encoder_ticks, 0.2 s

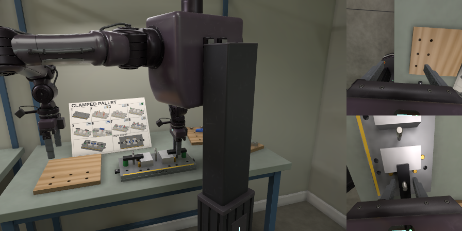R joints 78 26 -122 122 -63 -34 -64, 265 -93 70, 9 -1 -100, 92 -38 8, 42. L joints 98 90 -111 117 -79 -6 2, 347 410 194, 0 0 -100, 91 -40 0, 102. Torso joints 889. Base. Camera -537 547 525, 76 -59 -27, -62 -79 -2
2930,2339,656,3441,1326,1658,1316,42,3169,3074,788,3377,1149,1983,2074,102,889,0,0,2048

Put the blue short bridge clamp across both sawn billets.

2931,2338,658,3442,1322,1661,1319,42,3169,3074,788,3378,1149,1983,2074,102,889,0,0,2048
